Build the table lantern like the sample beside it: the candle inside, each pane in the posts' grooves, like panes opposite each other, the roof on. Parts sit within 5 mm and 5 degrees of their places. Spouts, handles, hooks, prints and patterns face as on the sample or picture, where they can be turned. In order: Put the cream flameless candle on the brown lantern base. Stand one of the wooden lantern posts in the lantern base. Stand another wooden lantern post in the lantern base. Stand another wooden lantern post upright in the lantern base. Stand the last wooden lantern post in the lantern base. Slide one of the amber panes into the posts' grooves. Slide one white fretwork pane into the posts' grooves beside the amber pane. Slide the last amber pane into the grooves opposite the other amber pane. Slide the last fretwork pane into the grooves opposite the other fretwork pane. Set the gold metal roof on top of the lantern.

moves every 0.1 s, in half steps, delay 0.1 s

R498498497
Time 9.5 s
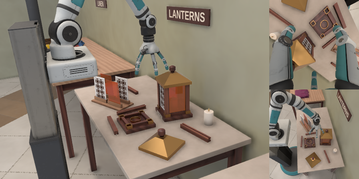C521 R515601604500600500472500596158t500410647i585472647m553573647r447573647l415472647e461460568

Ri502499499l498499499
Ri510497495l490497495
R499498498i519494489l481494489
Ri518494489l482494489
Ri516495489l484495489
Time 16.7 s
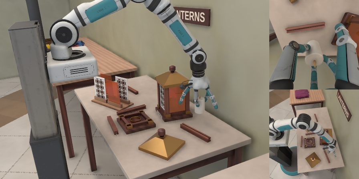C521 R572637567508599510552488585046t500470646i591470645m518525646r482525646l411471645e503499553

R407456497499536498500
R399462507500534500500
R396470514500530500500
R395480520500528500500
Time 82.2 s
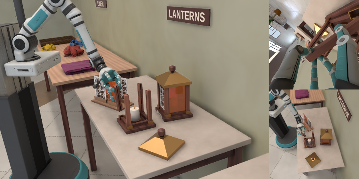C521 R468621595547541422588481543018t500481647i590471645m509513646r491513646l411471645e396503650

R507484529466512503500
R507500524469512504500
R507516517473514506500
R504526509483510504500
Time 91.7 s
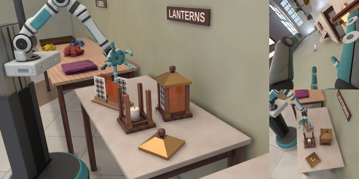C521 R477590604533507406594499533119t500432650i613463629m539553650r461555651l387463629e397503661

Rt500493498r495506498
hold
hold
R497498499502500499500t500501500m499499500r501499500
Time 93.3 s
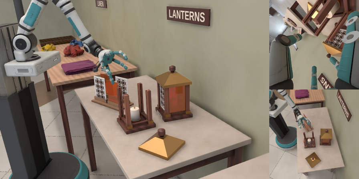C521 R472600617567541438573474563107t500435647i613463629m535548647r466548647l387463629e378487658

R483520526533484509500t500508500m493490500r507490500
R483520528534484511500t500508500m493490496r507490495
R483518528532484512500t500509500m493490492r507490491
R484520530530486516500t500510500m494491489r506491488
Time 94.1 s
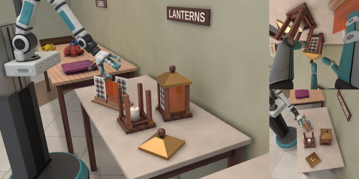C521 R466611632563575480568460562053t500458644i613463629m518525633r482525633l387463629e367481654

R486522536520488530500t500510493m497496500r503496500
R485524534518488531500t500510496m497496500r503496500
R485522532515488533500t500508499
R486522533513488534500t500506500
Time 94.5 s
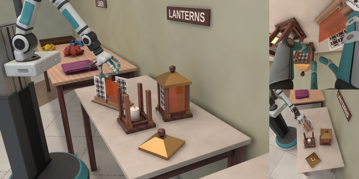C521 R462617640545589497570467563034t500471633i613463629m513518633r486519633l387463629e369483653

R486522533506488534500t500505500
R488522532502488535500t500502499m499499499r501499499l501500501
R487524528497488536500t500504498i497501503m498497498r503497498l503501503
R489526524492490534500t500500499i500500501m500500499r501500500l501500500
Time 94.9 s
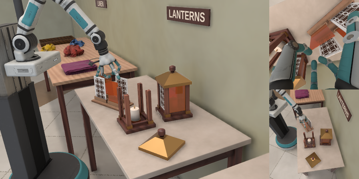C521 R459622647524597505571479567026t500478633i613463629m512516633r488516633l387463629e377486654

R491530518491492526500t500501500m500501500r500501500
R493530514493496514500r499501501
R494518506497498507500t500501501l498499499
Ri501499498l499500500
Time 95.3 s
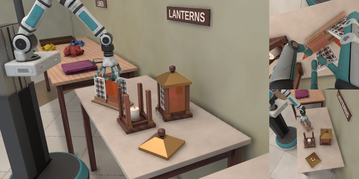C521 R457628652502600500569499572024t500479632i612464630m511516632r489516632l389464630e386492656

R496498498i502499498
hold
R499502498t500502500m500499501r501498500
R499518498t500505500m498496501r503496500
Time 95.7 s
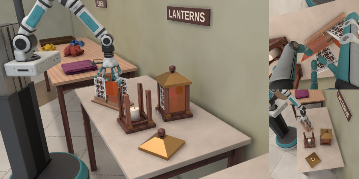C521 R456630652500600499569501572024t500480633i612463630m511516632r489516633l387463629e386493657

R497534499502500499500t500505500r503496500
R497536499t500505500m497496500r503496500
R497526499t500505500m496496500r503495500
R496514498t500505500m497496500r503495500
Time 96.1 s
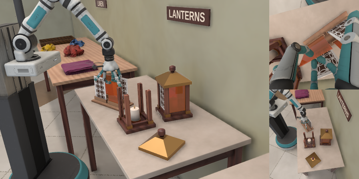C521 R457636653500600500569500572015t500485633i613463629m509513633r491512633l387464630e390496656

Rt500505500m497495500r503495500
Rt500505500m497495499r504495499
Rt500505500m496495500r505495501
Rt500501499m496496500r502499498
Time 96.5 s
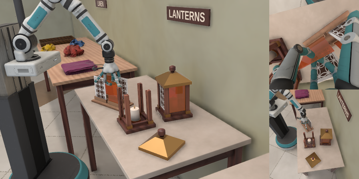C521 R456638652500600500569500572004t500491633i613463629m507508634r494508634l387464630e391497656

Rt500506494i498501502m495495494r504495494l501500501
Rt500511489i496502504m492491488r507491488l504501503
Rt500515486i493503506m490489485r510488486l507502506
R497494499t500514487i493502506
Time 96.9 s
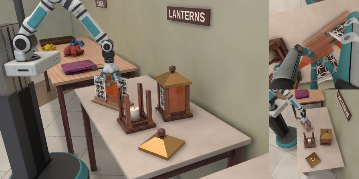C521 R456638652500600500569500572002t500491633i612464630m506507634r494507634l389464631e391497656

R497480499t500514488i494502505l506502505
R498462497i494502505r509488488l506502505
R497442492500494500500i494502505l506502505
R496426483500488500500l506502504
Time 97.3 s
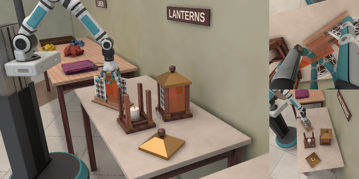C521 R457634652500600500569499572002t500492632i604466637m506507634r494507633l396466637e389495656

R494418463502478499500m491488487l502501502
R495420443503468498500l501500501
R494424430503464498500t500513489l502501501
R493426425502464499500r510487487l501500501
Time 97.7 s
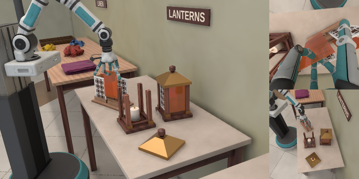C521 R456618645501600502556498583002t500492632i600468640m506507634r494507633l400468640e379488654

R495428424502464499500
R495428424502464499500
R493428425504464499500
R493428425504464499500
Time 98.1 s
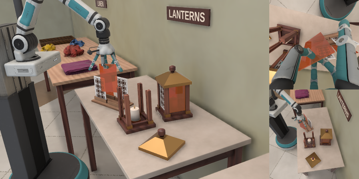C521 R455602629502600504532495595002t500492632i600468640m506507634r494507633l403468642e371484649

R495430424503466501500
R495430424502466499500
R493428425503464501500
R493430428503464501500
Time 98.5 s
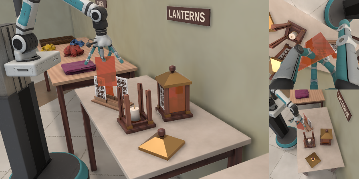C521 R454587613501600508506492600002t500492632i600468640m506507634r494507633l403468642e368483644

R495440438503472501500
R497454452502480499500
R497474473500490500500
hold
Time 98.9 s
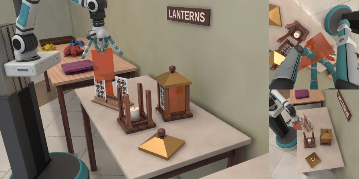C521 R453575600499600510485490598002t500492632i600468640m506507634r494507633l403468642e368484640

hold
hold
hold
hold
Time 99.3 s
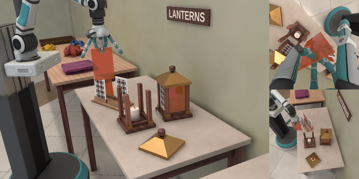C521 R453573598498600510483490598002t500492632i600468640m506507634r494507633l403468642e368484640

R498498501t500513490r510487486l498499498
hold
hold
hold
B502498501
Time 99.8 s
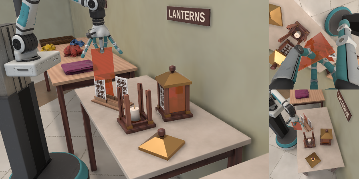C521 R453573598498600509483490598002t500493632i600468640m506507634r494507634l405469643e368484640

B508491505
B517482510
B527472516
B534465520
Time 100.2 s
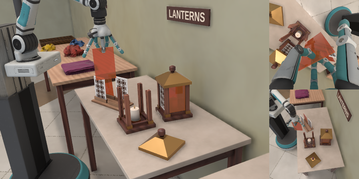C521 R456573597499600509481491598002t500493632i600468640m506507634r494507634l405469643e371484636

Rt500512490r510486485 B539459523
B542457525
B543456525
R497498502 B542457524
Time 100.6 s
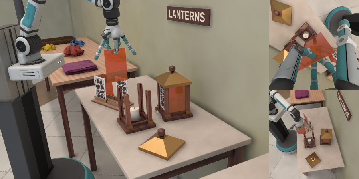C521 R474573585498600509475490596002t500492632i600468640m506507634r494507634l405469643e385484620

B538461523
B533467520
B525474515
B517482510
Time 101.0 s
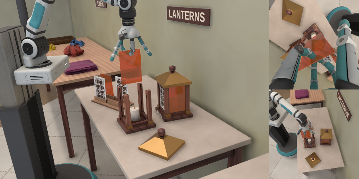C521 R492574576497600509468490594002t500492632i600468640m506507634r494507634l405469643e401484604

B507492505
hold
hold
hold
